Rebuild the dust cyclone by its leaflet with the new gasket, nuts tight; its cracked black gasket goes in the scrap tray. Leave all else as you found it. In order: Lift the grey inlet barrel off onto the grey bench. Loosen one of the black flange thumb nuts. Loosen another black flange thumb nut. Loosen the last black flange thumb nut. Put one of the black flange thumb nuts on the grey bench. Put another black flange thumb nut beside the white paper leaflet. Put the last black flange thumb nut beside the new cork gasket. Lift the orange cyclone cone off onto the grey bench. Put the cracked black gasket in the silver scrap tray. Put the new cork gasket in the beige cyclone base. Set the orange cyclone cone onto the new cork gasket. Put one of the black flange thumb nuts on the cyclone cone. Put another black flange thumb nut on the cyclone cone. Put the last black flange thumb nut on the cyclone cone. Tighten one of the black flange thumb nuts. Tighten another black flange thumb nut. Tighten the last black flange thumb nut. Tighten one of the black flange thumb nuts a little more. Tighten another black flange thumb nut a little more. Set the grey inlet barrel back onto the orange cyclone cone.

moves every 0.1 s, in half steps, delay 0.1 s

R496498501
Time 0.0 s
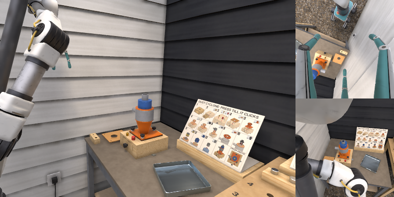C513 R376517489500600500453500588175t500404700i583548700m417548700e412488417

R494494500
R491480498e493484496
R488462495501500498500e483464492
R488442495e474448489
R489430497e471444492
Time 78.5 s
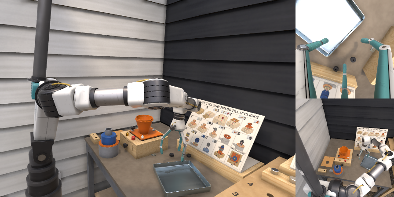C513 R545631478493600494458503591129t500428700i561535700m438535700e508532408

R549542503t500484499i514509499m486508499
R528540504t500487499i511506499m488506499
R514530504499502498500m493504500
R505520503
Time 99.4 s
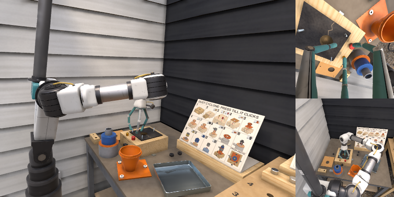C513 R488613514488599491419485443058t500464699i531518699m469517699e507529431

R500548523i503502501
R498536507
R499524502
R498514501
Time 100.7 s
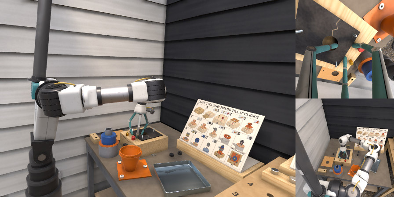C513 R488622518488599492418486445053t500467700i528517700m472517699e507534437

R496494501t500509498i492494498m508494498
R498486501
R498474501
R498462501t500508499
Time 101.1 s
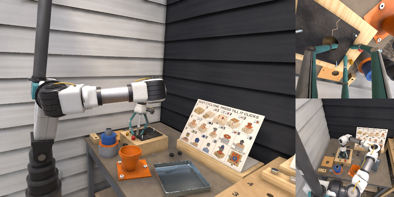C513 R488622518488599493418486445044t500467699i521515698m479516698e507534437

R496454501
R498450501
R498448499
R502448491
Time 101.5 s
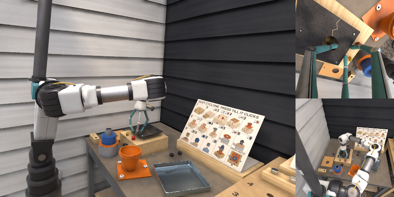C513 R488616518489599493418487445044t500468699i521515698m479516698e507531436

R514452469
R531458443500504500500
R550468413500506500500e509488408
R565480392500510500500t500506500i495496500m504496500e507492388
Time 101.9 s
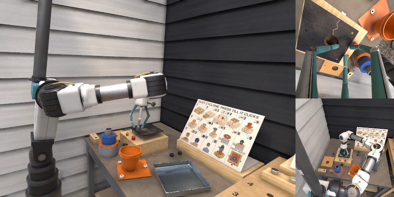C513 R490608515489599493417487445035t500474698i519512697m481512697e507528432

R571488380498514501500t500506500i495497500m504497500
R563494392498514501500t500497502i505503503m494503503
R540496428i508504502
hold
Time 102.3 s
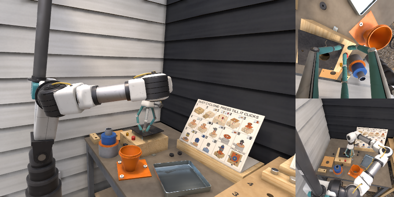C513 R499606500488599494415486450024t500480698i515509697m485509697e508527413

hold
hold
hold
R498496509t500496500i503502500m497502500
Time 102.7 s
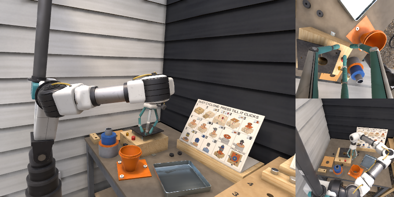C513 R503606493488599494413486452040t500474700i523513699m477513700e508528409

R499496519t500491500i508505500m492504500
R500494535502502499500t500486500i512507500m488507500
R501492554501506498500t500484500i514508500m486508500
R504492578502514493500t500484500i514509500m485509500
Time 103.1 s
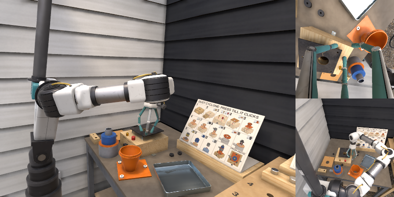C513 R503606495488599493413486453053t500467700i529516699m471516700e508527412

R505494603502520491500t500485500i513508500m486508500
R504496622502528487500
R501498635504532484500
R501498639506534484500
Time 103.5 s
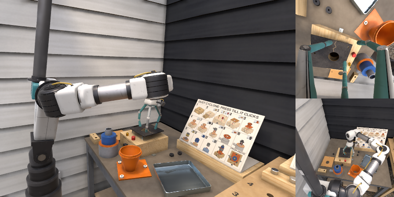C513 R505605509491599495409489461097t500444700i547527699m452528700e508526424

R501498639506532486500
R501506625507526488500
R501516604505518490500
R500524571
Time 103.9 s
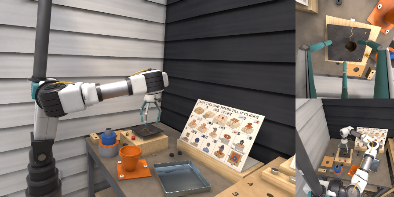C513 R506605531497600498403497477099t500444700i548528699m451528700e504526443

R500528542503506497500
R499526519
R498520507
hold
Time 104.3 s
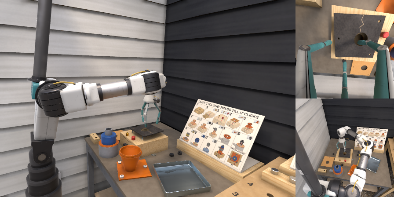C513 R507610540500600500402500482099t500444700i548528699m451528700e502528452

hold
hold
hold
R496510501e499502504
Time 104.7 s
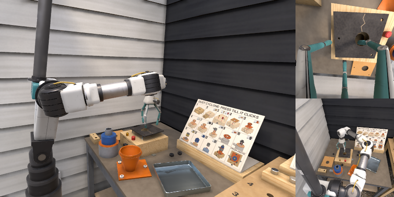C513 R506611541500600500402500482099t500444700i548528699m451528700e502529452

R497520503499498498500
R495524504
R495520504
hold
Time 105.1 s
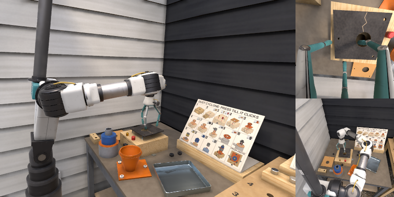C513 R506614541500600500402500481099t500444700i548528699m451528700e502529452

R496506501
hold
hold
hold
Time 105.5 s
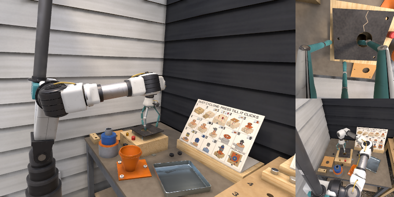C513 R506615541501600500402501481099t500444700i548528699m451528700e502530453

Rt500502500i497498500m502499500
R498496499501502502500t500508500i493496500m507496500
Rt500511500i490494500m510494500
Rt500511499i490494500m510494499
Rt500502500i497498500m503499500
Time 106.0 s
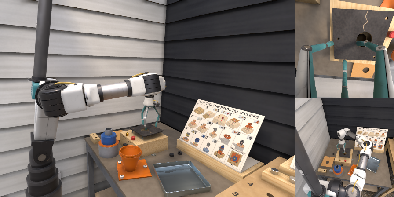C513 R506615541500600500402500482085t500451700i542524699m457524700e502530453

R498496501t500505499i492494499m505497499
R498490501t500505499i491493499m505497499
R498484501t500508499i490492499m508496499
R496474501t500508499
R498468499i491492499
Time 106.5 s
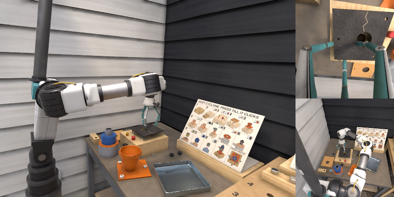C513 R506615541500600500402500482079t500453699i540524699m462522699e502530452

R506460486m506497500
R518460468
R534466436500502500500
R549476409500506500500
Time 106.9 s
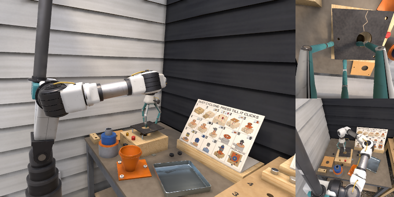C513 R507610540500600500402500482078t500453699i540524700m463522700e502527450

R562484389500512500500i491491499
R568490376498516501500
R569496372498520501500
R571504369498522501500e513502386
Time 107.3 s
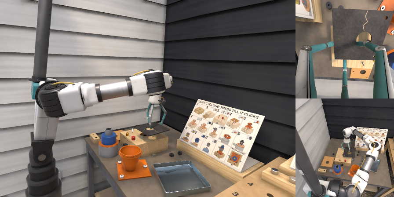C513 R516607524500600501401500487078t500453699i540524700m463522700e506526435

R569514370498524501500
R567524370498524499500
R565534373498526499500
R565542373498526499500
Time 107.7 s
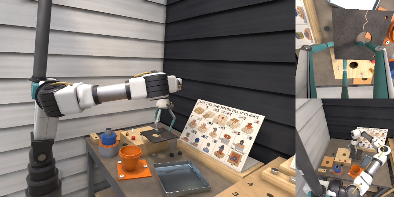C513 R527608503500600500400500499078t500453699i540524700m463522700e508527416

R565546373498524501500i491490499m505496499
R565546373500524500500
R563548373500522500500
R564550375499520498500e484530417
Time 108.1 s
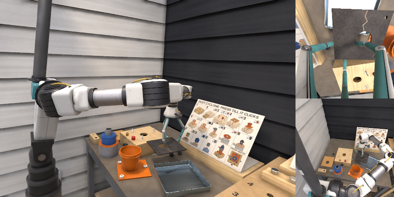C513 R538616483500600500401500513078t500453699i541523700m463522699e507531400

R561554380499516498500e483526426
R556556390499512498500
R545556410499508498500
R531556435
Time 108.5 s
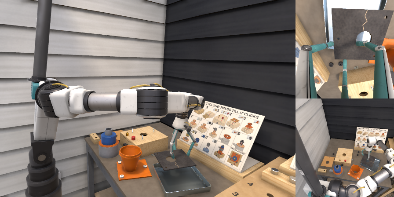C513 R547623466500600500402500521078t500453699i541523700m463521699e504535388

R518546462t500508500i490491498m504497499
R507536481
R500520494
hold
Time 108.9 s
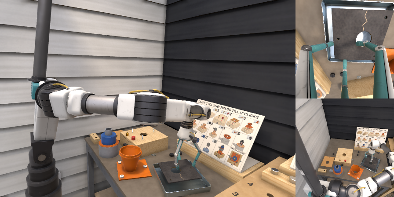C513 R552633456500600500403500524078t500452699i540523700m463521699e503539383

R498500501
hold
hold
R498512501
R499526502
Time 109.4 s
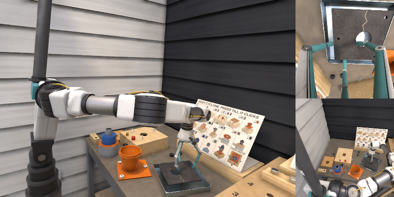C513 R552634455501600500403501524078t500452700i540523699m463521699e503539383

R499538502
R499542502
R499536502500500500500
R498526501m503497499
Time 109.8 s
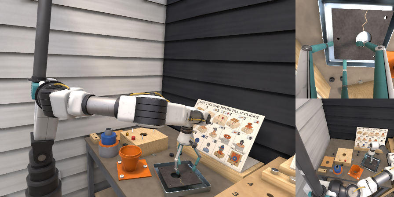C513 R553639456500600500403500524078t500452700i540523699m463521699e504541385

R498514501
hold
R498500501
hold
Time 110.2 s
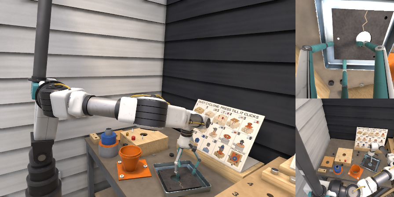C513 R553643456500600500403500524078t500452700i540523699m463521699e504543385

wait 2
Rt500506499i493493499m503499500
Rt500502500i498498500m501500500
Rt500499500i501500500m499500500
R498496501t500499500i501501500m499500500
R498488499t500498500i502501500m498501500
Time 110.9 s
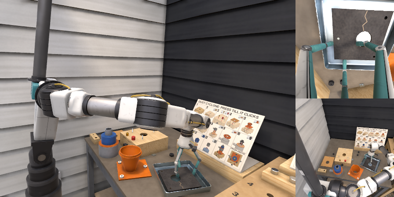C513 R553643456500600500403500524080t500451700i541524699m462521699e504543386

R498476499t500498500i502501500m498502500
R496456501t500495500i505502500m493504500
R495438504t500493500i507504500m491506500
R480422518t500496500
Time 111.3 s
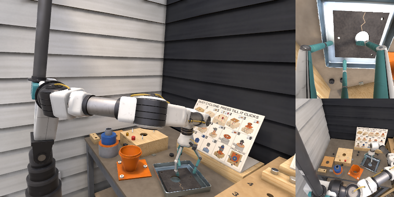C513 R553640456500600500403500524090t500447700i545526699m457524699e504542385

R462416536e499466504
R437418564500498500500m498501501e503462518
R418428584500496500500
R404440599501494502500
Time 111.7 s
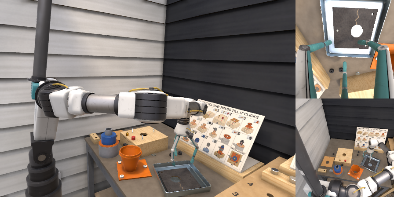C513 R547627462501600500403501524100t500444700i549528699m451528699e503537385

R397448605501492502500
R394452608499492502500
R392454608498490501500
R390458609500488500500e513472580
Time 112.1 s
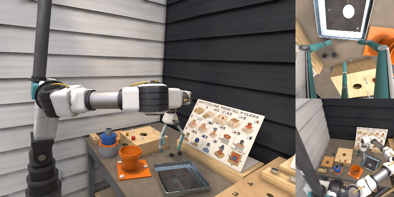C513 R534620476500600500402500520100t500444700i549528699m451528700e505533393

R390462609500488500500
R390466609500488500500
R390468611500488500500
R391474613500486500500
